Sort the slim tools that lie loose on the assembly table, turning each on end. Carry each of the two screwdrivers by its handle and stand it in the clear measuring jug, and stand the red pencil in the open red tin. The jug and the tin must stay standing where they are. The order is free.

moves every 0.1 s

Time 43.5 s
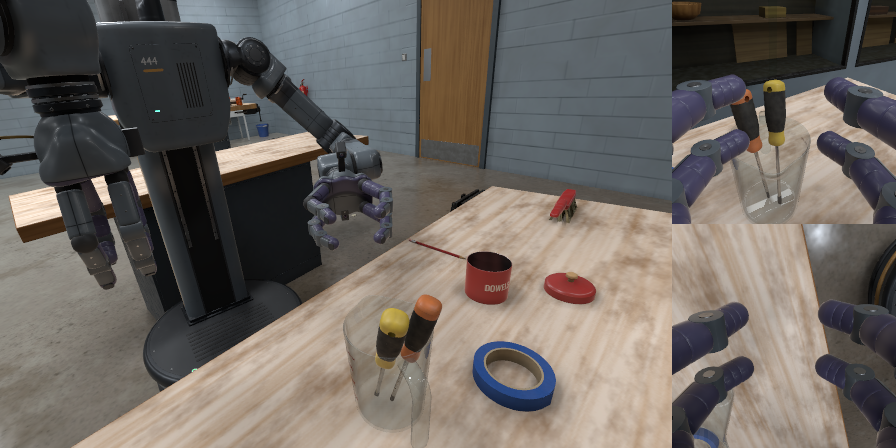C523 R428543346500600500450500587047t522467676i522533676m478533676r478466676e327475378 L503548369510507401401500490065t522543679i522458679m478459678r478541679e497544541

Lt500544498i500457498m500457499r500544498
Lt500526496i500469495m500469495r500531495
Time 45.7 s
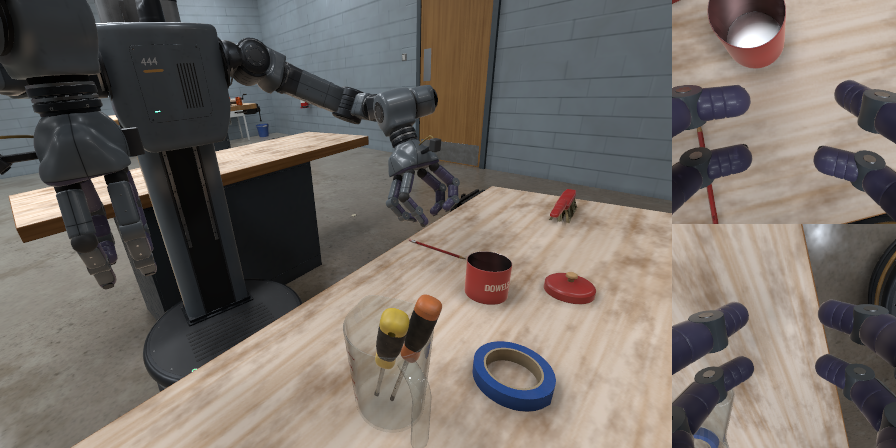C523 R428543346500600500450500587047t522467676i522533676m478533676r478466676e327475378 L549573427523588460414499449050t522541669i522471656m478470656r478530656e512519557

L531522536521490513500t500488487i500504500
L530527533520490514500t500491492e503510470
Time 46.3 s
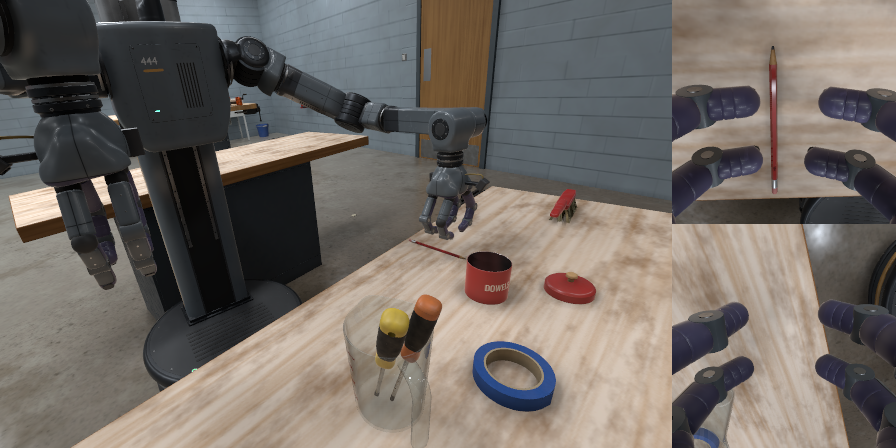C523 R428543346500600500450500587047t522467676i522533676m478533676r478466676e327475378 L565595446501600498425499434035t522530658i522476656m478477656r478524655e513524541

L504537506503498501500t500496499i500499500m500499501r500501501
L501527502t500497500i500499500m500499500
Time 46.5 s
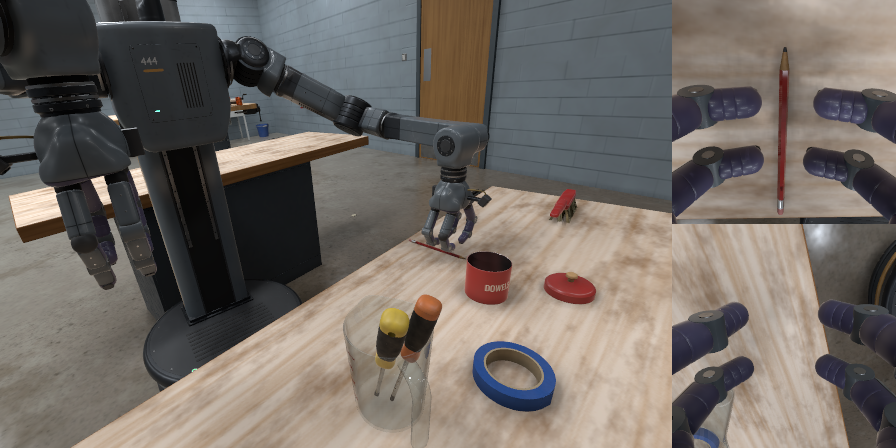C523 R428543346500600500450500587047t522467676i522533676m478533676r478466676e327475378 L566604448499600500426500433030t522526656i522477655m478477656r478523655e512526538

L500515500
hold
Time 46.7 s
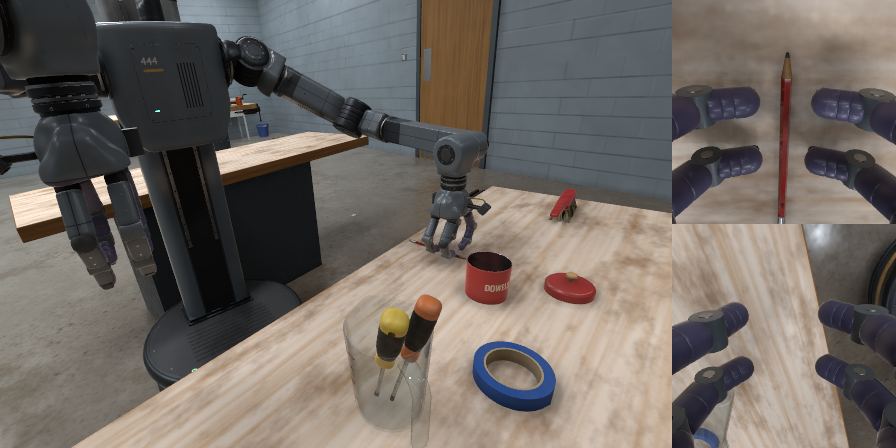C523 R428543346500600500450500587047t522467676i522533676m478533676r478466676e327475378 L566608448500600500426500433030t522525656i522476656m478476656r478524656e512527538

L500500500
hold
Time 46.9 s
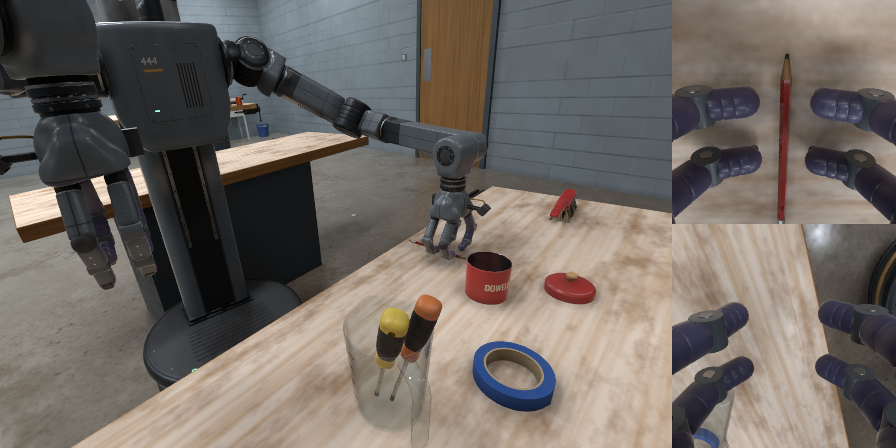C523 R428543346500600500450500587047t522467676i522533676m478533676r478466676e327475378 L566608448500600500426500433030t522525656i522476656m478476656r478525656e512527538

Lt500498500i500501500m500502500r500498500
L500502500500501500500t500499499m500502499r500498499
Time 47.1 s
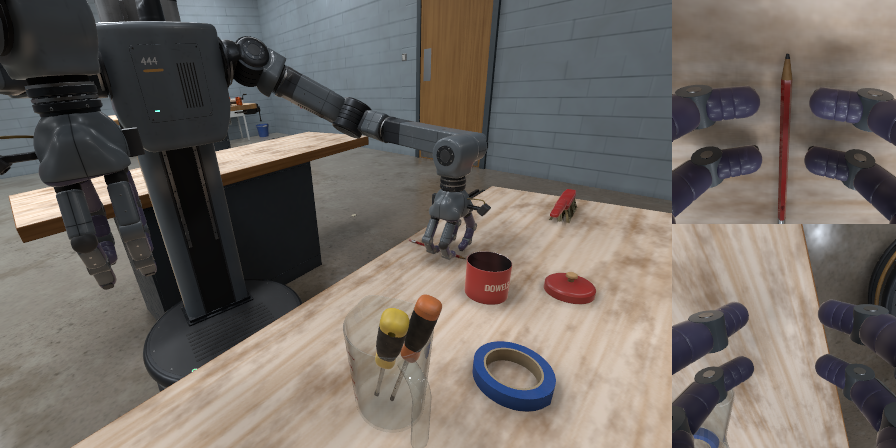C523 R428543346500600500450500587047t522467676i522533676m478533676r478466676e327475378 L566608448500600500426500433028t522524656i522476656m478476656r478524656e512527538

L500505499t500499500m500501500r500499500
L500505499t500496500i500505500m500505500r500495500
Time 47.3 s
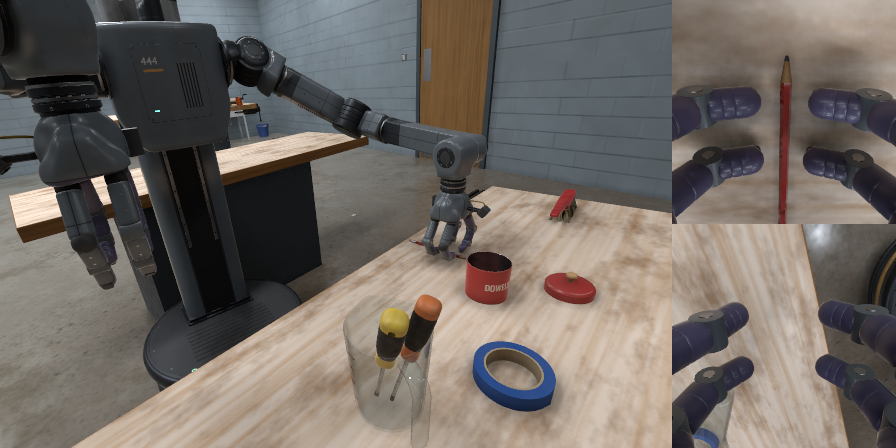C523 R428543346500600500450500587047t522467676i522533676m478533676r478466676e327475378 L566609448500600500425500433027t522523656i522477656m478477656r478523656e511527537

L500504500
L500502500t500496500i500505500r500495500
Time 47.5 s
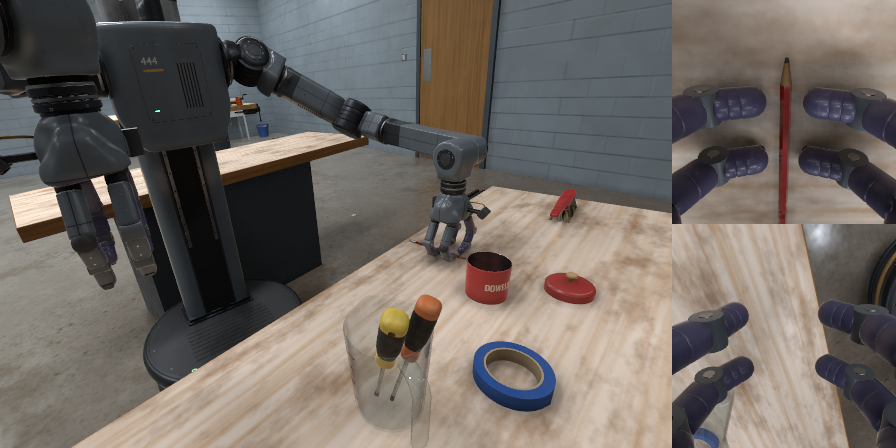C523 R428543346500600500450500587047t522467676i522533676m478533676r478466676e327475378 L566610448500600500425500433020t522520656i522480656m478481656r478519656e511527537

L500501500499501500500t500500499i500501500m500501500r500499500
Lt500498498i500504498m500504498r500496498
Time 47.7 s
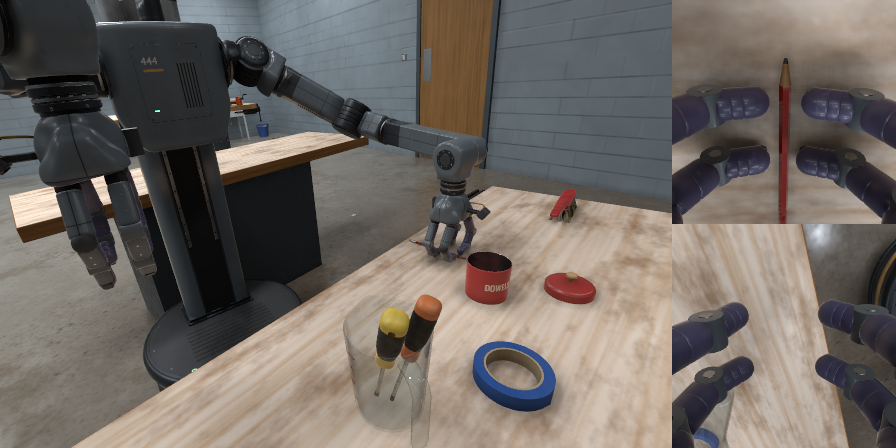C523 R428543346500600500450500587047t522467676i522533676m478533676r478466676e327475378 L566610448500600500425500434019t522520655i522481655m478481656r478518656e511527537

L500500500500500500500t500497500i500504500m500505500r500495500
Lt500496501i500504501
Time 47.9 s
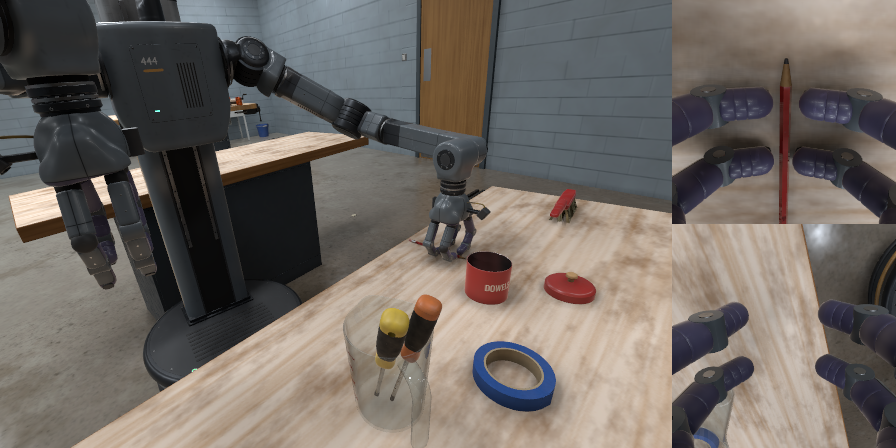C523 R428543346500600500450500587047t522467676i522533676m478533676r478466676e327475378 L566610448500600500425500434014t522517655i522484655m478485655r478515655e511527537

Lt500496501i500503501m500504501r500496501
Lt500496500i500504500m500504500r500495500
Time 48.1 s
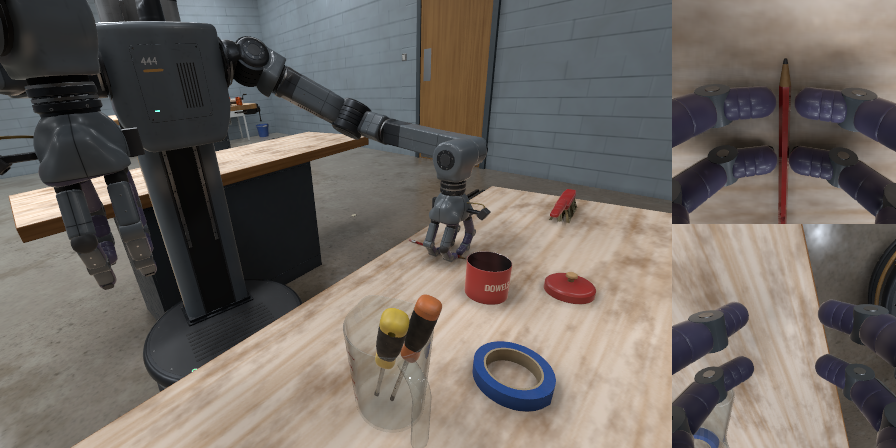C523 R428543346500600500450500587047t522467676i522533676m478533676r478466676e327475378 L566610448500600500425500434009t522515656i522486656m478487656r478513656e511527537

Lt500496500i500505500m500505500r500495500
Lt500496500i500505500m500505500r500495500
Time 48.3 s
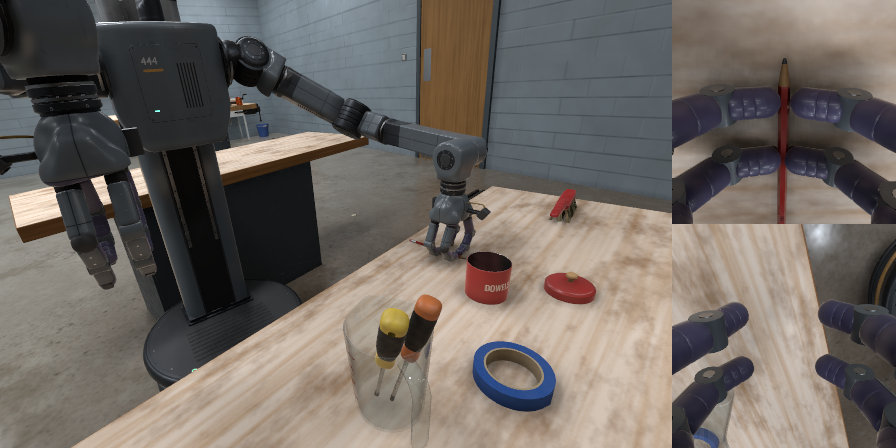C523 R428543346500600500450500587047t522467676i522533676m478533676r478466676e327475378 L566610448500600500425500434004t522512656i522489656m478489656r478510656e511527537

Lt500496500i500505500m500500501r500499500
L500501500t500496500i500499500m500499500r500500499
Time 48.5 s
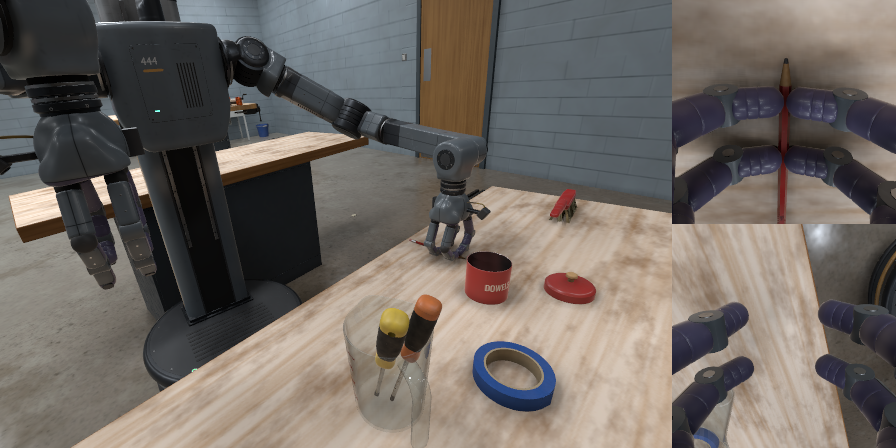C523 R428543346500600500450500587047t522467676i522533676m478533676r478466676e327475378 L566610448500600500425500434001t522510656i522490656m478489657r478510657e511527537

L500502500t500501500i500501499m500501499r500498499
L500503500t500499498i500505497m500506497r500495497
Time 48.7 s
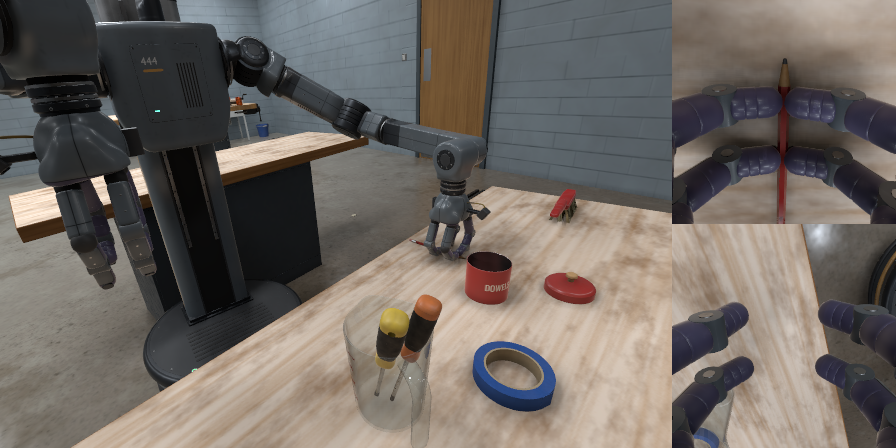C523 R428543346500600500450500587047t522467676i522533676m478533676r478466676e327475378 L566610448500600500425500434001t522510656i522489656m478489656r478510656e511527537

Li500507497m500507497r500494498
Lt500498499i500505498
Lm500505498
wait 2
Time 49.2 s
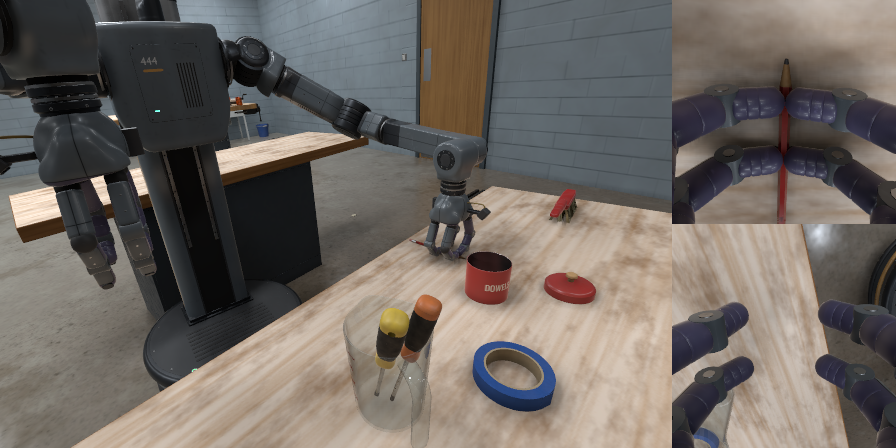C523 R428543346500600500450500587047t522467676i522533676m478533676r478466676e327475378 L566610448500600500425500434000t522510655i522490656m478490656r478510656e511527537

L500491500
L500480499500500499500
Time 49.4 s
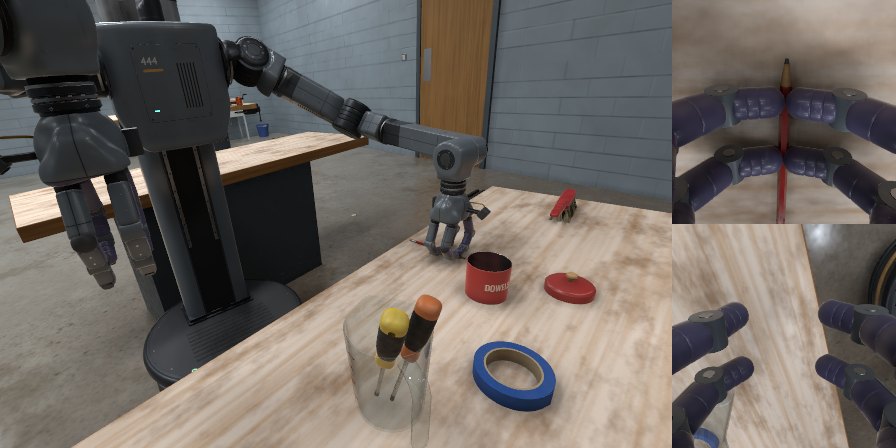C523 R428543346500600500450500587047t522467676i522533676m478533676r478466676e327475378 L566609448500600500425500434000t522510655i522491656m478490656r478510656e511527537

L501466497498500497500
L500457495495501496500t500497498i500506497m500507496r500493496
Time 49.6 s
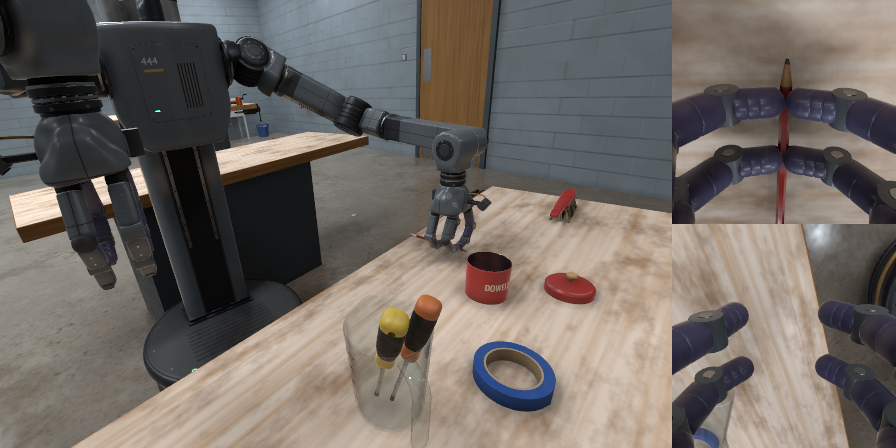C523 R428543346500600500450500587047t522467676i522533676m478533676r478466676e327475378 L567602447502600499425501434000t522510655i522491656m478490656r478509656e513525540

L501452492489502491500i500507496
L502453487484503486500t500496498m500508495r500492495e500485537
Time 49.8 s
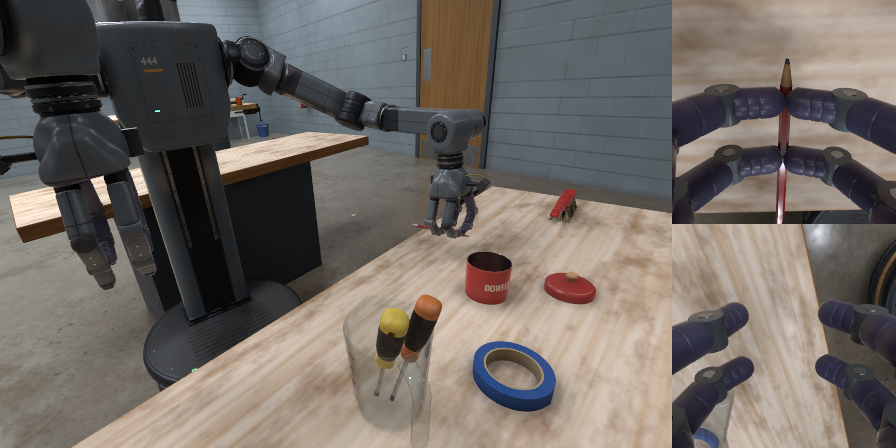C523 R428543346500600500450500587047t522467676i522533676m478533676r478466676e327475378 L567591445509599491424500435000t522510655i522491656m478490656r478509656e514521546

L503455481481504484500i500508496m500509495r500491495e498485536
L504458475479504484500t500495497i500509495m500510494r500490494e497486530
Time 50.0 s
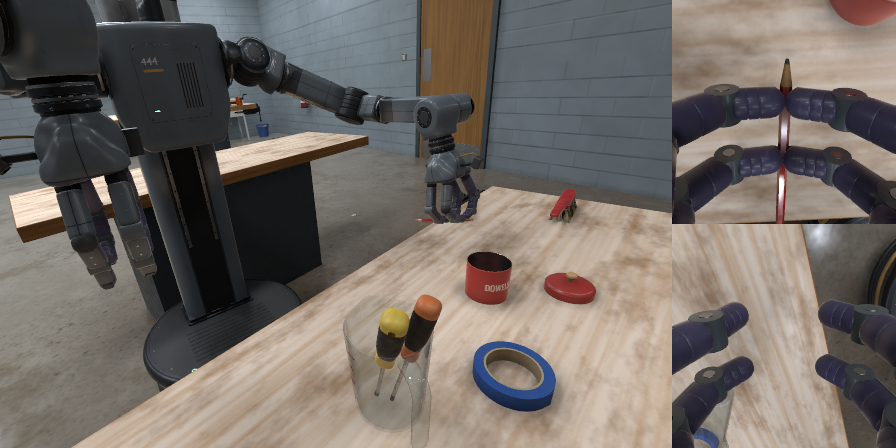C523 R428543346500600500450500587047t522467676i522533676m478533676r478466676e327475378 L568581440520595476422501437000t522510655i522491656m478490656r478509656e513518554

L505463470478504484500
L506468465478505484500
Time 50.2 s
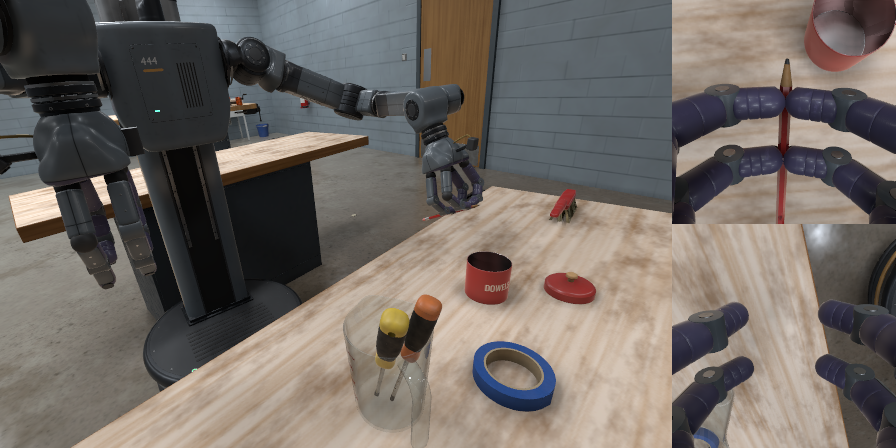C523 R428543346500600500450500587047t522467676i522533676m478533676r478466676e327475378 L569572433530587461421500439000t522510655i522491656m478490656r478509656e513515559

L508473461478505483500
L509478459477504484500
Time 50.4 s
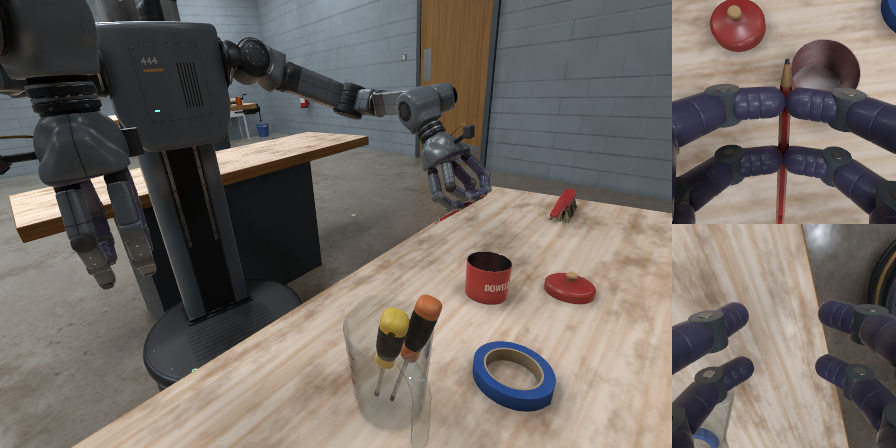C523 R428543346500600500450500587047t522467676i522533676m478533676r478466676e327475378 L571566424538575446418501442000t522510655i522491656m478490656r478509656e512516560

L510483456477504484500
L511487455478504485500
